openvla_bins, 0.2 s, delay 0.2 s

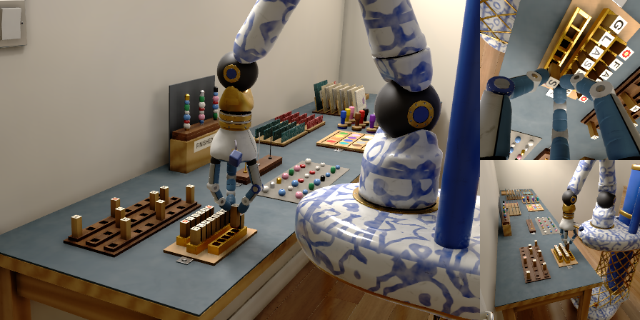R -17 82 1157, -5 96 28, -89 -18 43, 11, tips 0 -24 147, 7 4 146, -7 4 146. Base. Camera 482, 4 -96 -28

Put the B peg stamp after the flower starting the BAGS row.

128 130 128 127 127 126 0 128 128 128 128 128 128 128 128 128 128 128 128
